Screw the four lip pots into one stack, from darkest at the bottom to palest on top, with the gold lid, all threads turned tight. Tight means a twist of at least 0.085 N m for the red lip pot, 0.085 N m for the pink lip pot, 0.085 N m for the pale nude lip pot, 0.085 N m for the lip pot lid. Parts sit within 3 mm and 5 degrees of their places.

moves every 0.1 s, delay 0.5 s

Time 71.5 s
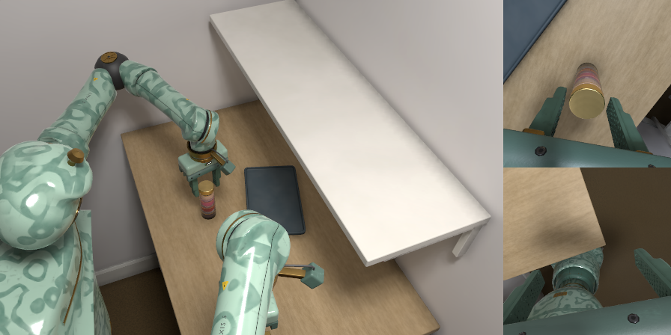C547 R500681332500600500524500403110e482645264 L471732443501600500423501436051e414674489

L499499499500445500500
L499499499500444500500
L500499499500445500500e500487497
L500499500501445500500
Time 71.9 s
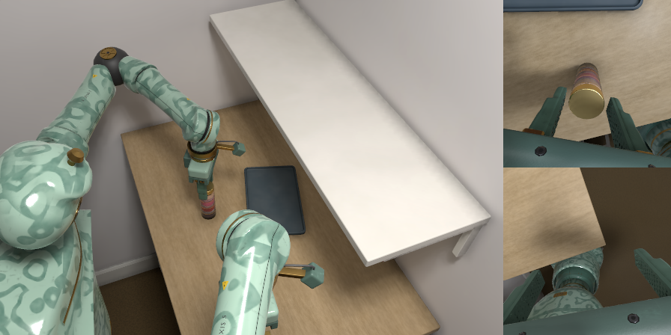C547 R500681332500600500524500403110e482645264 L471732443500600500482500402051e414670489

L500499500501444499500
L499499499500448499500
L499499499500467500500
L499499500500488500500
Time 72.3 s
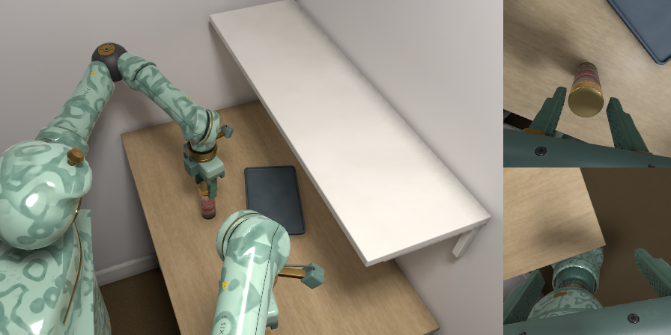C547 R500681332500600500524500403110e482645264 L471732442500600500567500425051e414667488

L500500500500498500500
hold
L499500500500500500482
hold
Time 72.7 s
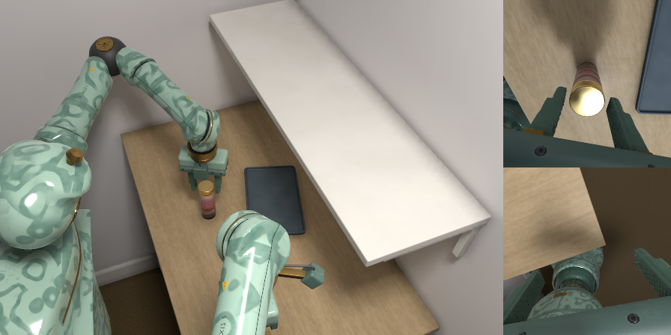C547 R500681332500600500524500403110e482644264 L471731442500600500600500495051e414662486

hold
L500499499
hold
L500502500
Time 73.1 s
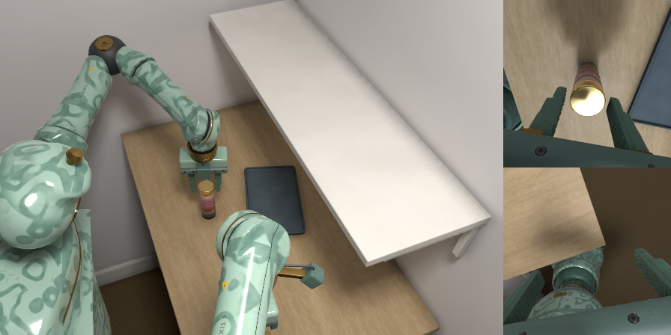C547 R500681332500600500524500403110e482644264 L471731442500600500600500506051e415661486

L500504500500504500504
L499505500500523500500
L498505501500543500500
L498505501499554500500
